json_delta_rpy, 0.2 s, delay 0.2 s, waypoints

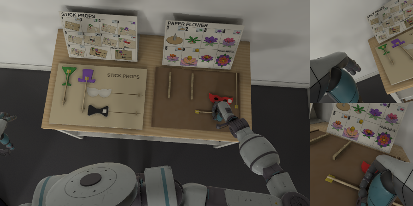R 421 -568 5, 6 28 -96, 98 -20 0, 0, tips 24 47 133, 27 67 136, 9 54 86. L 403 465 271, 0 0 -100, -100 0 0, 119, tips 21 14 152, 30 -130 154, 6 -130 154. Base. Camera 162 -167 1504, 23 -4 -97, -13 -99 1

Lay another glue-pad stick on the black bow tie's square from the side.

{"right": {"position": {"x": -0.5, "y": 0.4, "z": 16.0}, "thumb": {"thumb_x": 0.1, "thumb_y": 1.6, "thumb_z": -0.4}, "index": {"index_x": 0.0, "index_y": -2.7, "index_z": -1.2}}, "left": {"position": {"x": 0.5, "y": -0.3, "z": 0.1}, "rotation": {"roll": -0.2, "pitch": 0.1, "yaw": 0.1}}, "base": {"forward": -0.1, "left": -0.1, "turn_left": 0.0}}
